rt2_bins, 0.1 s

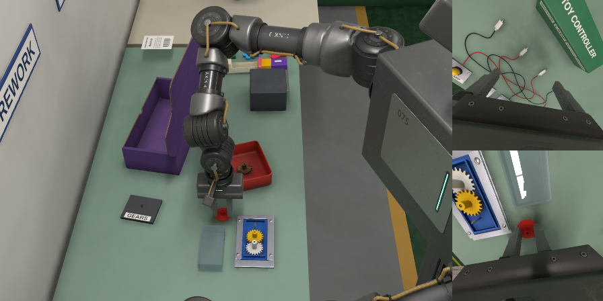R 399 -352 28, 0 0 -100, 92 -40 0, 26. L 669 97 142, 0 0 -100, 19 -98 0, 110. Camera 689 609 1240, -22 -68 -70, -94 35 -4

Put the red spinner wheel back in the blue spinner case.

0 128 128 128 128 128 128 254 128 128 128 128 128 128 0
